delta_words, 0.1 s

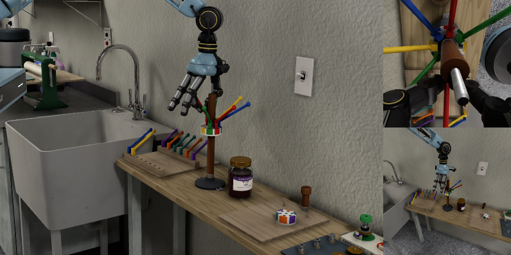R 43 355 1636, -5 100 -1, -82 -5 -57, 1, tips 0 -13 175, 30 95 176, 0 11 177, -30 105 172. Camera 612, 0 25 97, 100 -1 0

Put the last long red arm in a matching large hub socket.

R right 2 down 12 near 2 tipaway 2 tipleft 1 close 1t500525487i500500500m500461476r500502498
